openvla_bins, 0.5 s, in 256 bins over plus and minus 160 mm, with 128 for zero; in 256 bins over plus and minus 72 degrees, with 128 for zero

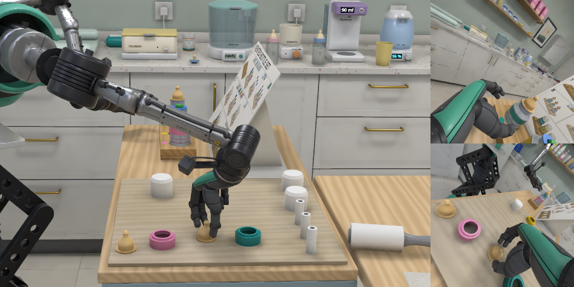R -16 162 1421, -2 95 32, -46 -29 84, 37, tips 16 21 125, 24 72 126, 6 72 125, -10 40 66, -22 39 59. L -180 -110 2058, 92 33 21, 10 32 -94, 66, tips 15 -6 124, 24 -87 126, 6 -87 125, -10 -40 66, -22 -39 60. Base. Camera 642, 2 -95 -32

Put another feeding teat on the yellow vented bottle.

127 133 130 128 128 128 28 128 133 127 128 122 127 128 123 127 128 128 126 128 128 127 128 128 128 128 128 128 176 128 128 128 128 128 128 128 128 128 128 128 128 128 128 128 128 128 128
